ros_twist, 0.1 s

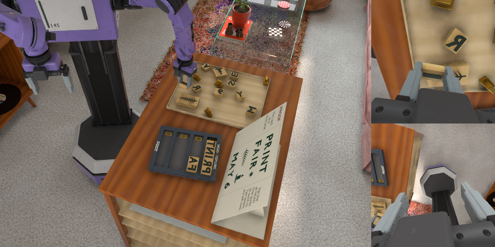R 489 -1 412, 0 0 -100, 0 -100 0, 94. L 166 436 81, 0 0 -100, 60 80 0, 39. Base. Camera 1226 341 1156, -61 6 -79, 8 100 1

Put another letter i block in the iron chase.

right_twist: {linear: {x: 0.000, y: 0.000, z: 0.000}, angular: {x: 0.00, y: 0.00, z: 0.00}}
right_gripper: {position: 0.094}
left_twist: {linear: {x: 0.265, y: 0.009, z: -0.002}, angular: {x: -0.05, y: 0.02, z: 0.28}}
left_gripper: {position: 0.000}
cmd_vel: {linear: {x: 0.000, y: 0.000}, angular: {z: 0.00}}
